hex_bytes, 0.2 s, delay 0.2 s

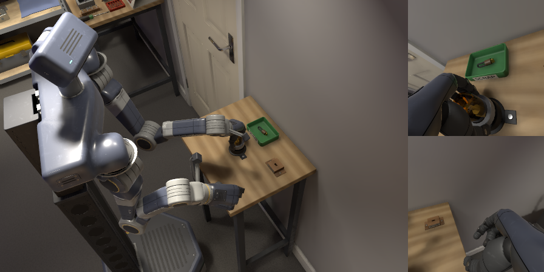R -18 1026 628, 14 82 56, 97 0 -24, 20, tips 15 23 124, 15 72 125, 7 43 74, -10 40 66, -22 39 59. L 12 1147 919, 0 100 -1, -51 -1 -86, 50, tips 16 -15 124, 21 -81 125, 4 -80 125, -13 -77 121, -28 -79 109. Base. Camera 1197, -8 76 64, 99 10 0

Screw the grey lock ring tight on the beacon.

8057FF803800800800CB68008008008008008008008008008008008008008008007FD7FA8027EE7F4D63A3A7E783A8288047E68178027EF80C800800800800800800800800800
